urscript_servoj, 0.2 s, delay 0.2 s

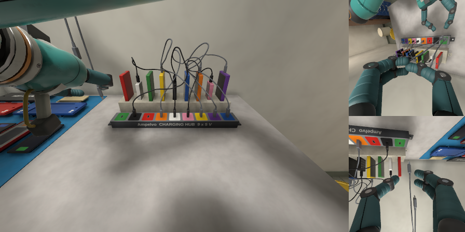R joints 95 5 -86 97 22 -93 15, 450 186 170, 85 18 -50, -20 98 0, 32, tips 0 -25 146, 12 24 147, -12 23 147. L joints 87 67 -43 78 123 -92 -61, 507 188 399, 2 -65 -76, 21 75 -63, 0, tips 0 6 130, 12 -4 131, -12 -3 131. Torso joints 482. Base. Head 0 33. Camera 197 0 258, 84 0 -54, 0 -100 0
servoj([1.6546, 0.0875, -1.5080, 1.6975, 0.3909, -1.6273, 0.2634]) # right
rq_move(191) # right
set_thumb([0.000, -0.025, 0.146]) # right
set_index([0.012, 0.024, 0.147]) # right
set_middle([-0.012, 0.023, 0.147]) # right
servoj([1.5250, 1.1628, -0.7566, 1.3677, 2.1480, -1.6031, -1.0604]) # left
rq_move(255) # left
set_thumb([0.000, 0.006, 0.130]) # left
set_index([0.012, -0.004, 0.131]) # left
set_middle([-0.012, -0.003, 0.131]) # left
set_torso([0.482])
set_base([0.000, 0.000, 0.0000])
set_head([-0.0011, 0.5759])

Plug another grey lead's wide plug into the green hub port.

servoj([1.6377, 0.1667, -1.5378, 1.6717, 0.3638, -1.3903, 0.1677]) # right
rq_move(190) # right
set_middle([-0.012, 0.024, 0.147]) # right
set_thumb([0.000, -0.002, 0.124]) # left
set_index([0.012, 0.003, 0.127]) # left
set_middle([-0.012, 0.003, 0.127]) # left
set_base([0.000, 0.000, 0.0005])
set_head([-0.0021, 0.5754])
